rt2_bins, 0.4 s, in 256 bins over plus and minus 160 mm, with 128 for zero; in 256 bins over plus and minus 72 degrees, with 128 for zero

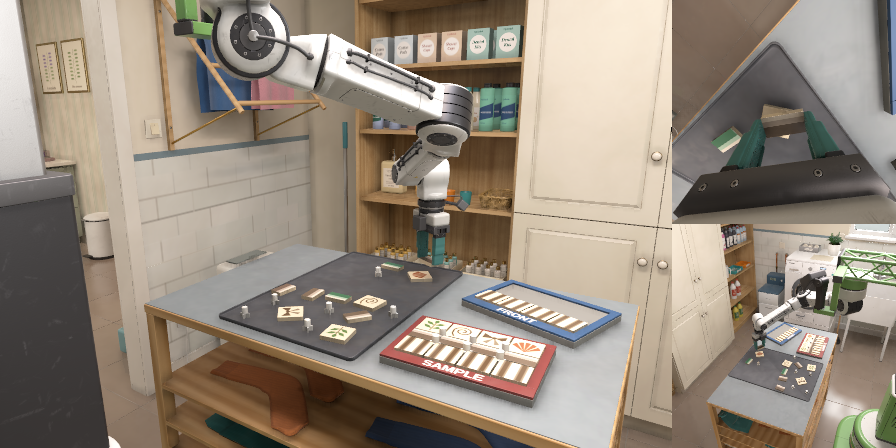R 894 -69 67, 1 0 -100, -51 -86 0, 55. Base. Camera -278 -566 472, 80 54 -24, 56 -83 -2

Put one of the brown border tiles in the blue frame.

0 113 44 128 128 129 139 119 128 128 128
